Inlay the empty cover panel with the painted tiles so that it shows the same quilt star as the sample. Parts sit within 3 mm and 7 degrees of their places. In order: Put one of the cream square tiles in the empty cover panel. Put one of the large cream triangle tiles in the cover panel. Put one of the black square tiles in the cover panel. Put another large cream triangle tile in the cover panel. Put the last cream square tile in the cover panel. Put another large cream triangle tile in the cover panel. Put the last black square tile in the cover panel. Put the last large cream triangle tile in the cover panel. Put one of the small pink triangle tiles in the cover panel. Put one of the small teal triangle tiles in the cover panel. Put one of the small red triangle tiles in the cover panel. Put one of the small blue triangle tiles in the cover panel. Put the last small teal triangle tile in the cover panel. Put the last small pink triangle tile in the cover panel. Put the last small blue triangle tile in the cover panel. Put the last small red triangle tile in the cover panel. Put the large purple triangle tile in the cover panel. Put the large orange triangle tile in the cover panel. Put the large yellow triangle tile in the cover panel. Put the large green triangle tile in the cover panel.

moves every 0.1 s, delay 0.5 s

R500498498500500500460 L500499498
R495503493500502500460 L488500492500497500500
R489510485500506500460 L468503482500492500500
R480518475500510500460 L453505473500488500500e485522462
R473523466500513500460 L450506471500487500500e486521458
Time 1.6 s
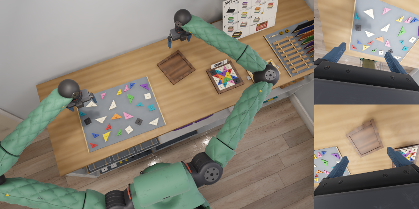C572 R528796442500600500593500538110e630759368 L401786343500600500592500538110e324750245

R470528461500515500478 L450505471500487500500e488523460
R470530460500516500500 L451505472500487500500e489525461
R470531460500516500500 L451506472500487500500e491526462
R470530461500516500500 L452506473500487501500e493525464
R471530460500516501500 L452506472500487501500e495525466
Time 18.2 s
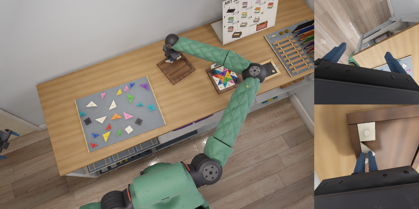C572 R519853448500600500569500427011e622772378 L309798293500600500534500594110e316795178

R500481498500500500507
R496479488e496492500
R490482477e497490499
R484489464e497492499
R480495455e496494500
R478498450e495495501
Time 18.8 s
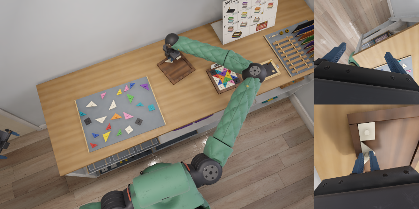C572 R518849448500600500569500427017e622771378 L309798294500600500534500594110e316795178

R478498451e492494503
R478499450e490494504
R478499450499501501500e489494504
R477499449e486493505
R478499450
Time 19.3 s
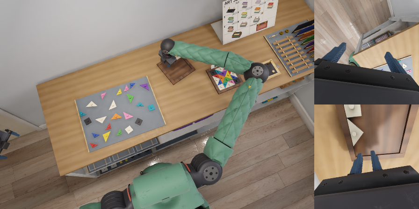C572 R510845429500600501569500427024e622766376 L309798293500600500534500594110e316795178

R478499449500500500500
R478500450
R478499450e475489508
R478499451e472488508
R478498451e470489508
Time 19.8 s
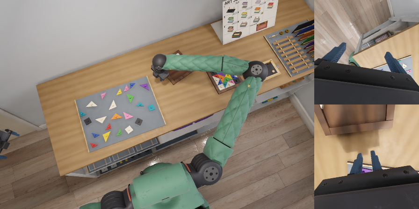C572 R497844404500600500568500427024e618762377 L309798293500600500534500594110e316795178

R478499451e468490509
R479499451499501500500e465489509
R478499449e461488509
R478499450e459489508
R478499451e457489507
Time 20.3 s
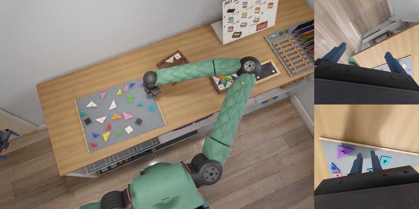C572 R485845378500600501568500427024e607756380 L309798293500600500534500594110e316795179

R481498456
R483499460
R488503471
R493505482500500501500
R497504491
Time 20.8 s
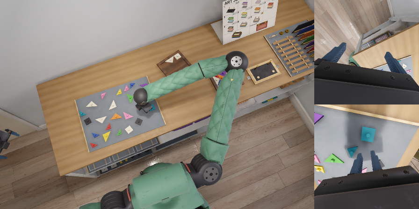C572 R474845355501600500567500426024e592751383 L309798293500600500534500594110e316795179

hold
R501499499
hold
R501500499
R501509499
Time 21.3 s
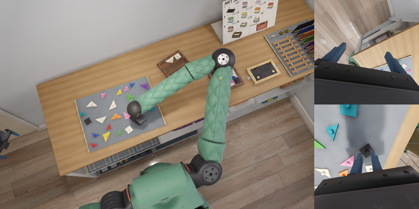C572 R467846339500600500567500426024e576747385 L309798294500600500534500594110e315794179

R501517500e490508505
R501516500
R501508499
R501503499
hold
hold
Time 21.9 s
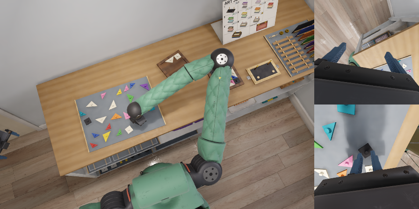C572 R466850339500600500567500426024e574749386 L309798293500600500534500594110e316794179

R501499499500500500476
hold
hold
R502498500
hold
hold
